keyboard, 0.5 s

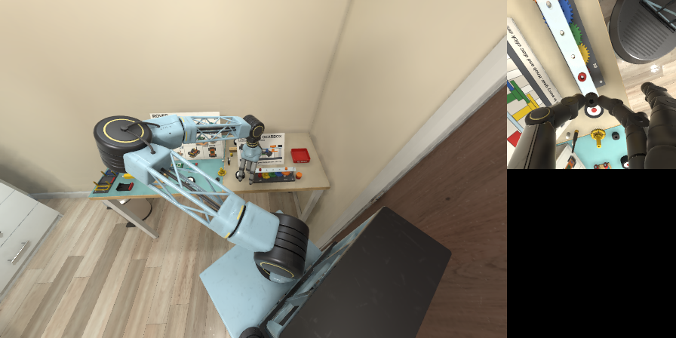R -5 729 623, 0 100 0, -38 0 -92, 19, tips 0 -22 175, 30 94 176, 0 20 178, -30 98 176. Base. Camera 1634, 0 77 64, 100 0 0

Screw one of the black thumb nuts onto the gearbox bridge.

> a1 r3 w1 e28 x15
